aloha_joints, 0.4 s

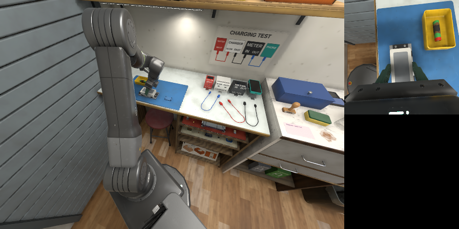R joints 46 43 75 28 58 -88, 473 -385 50, 36 19 -91, 46 -89 0, 57. Torso joints 428. Base. Camera -115 -55 602, 44 -43 -79, -70 -72 0
[0.804, 0.753, 1.312, 0.487, 1.009, -1.535, 0.52, 0.428, 0.000, 0.000, 0.000]

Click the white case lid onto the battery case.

[0.805, 0.779, 1.317, 0.496, 0.982, -1.553, 0.43, 0.427, 0.000, 0.000, 0.000]
